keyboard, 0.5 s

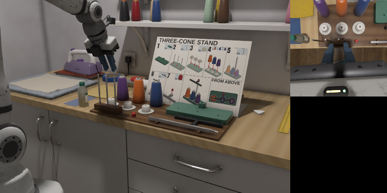R -135 221 1047, 21 90 39, 88 0 -47, 24. Camera 421, 0 31 95, 100 1 0

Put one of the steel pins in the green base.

> f17 s1
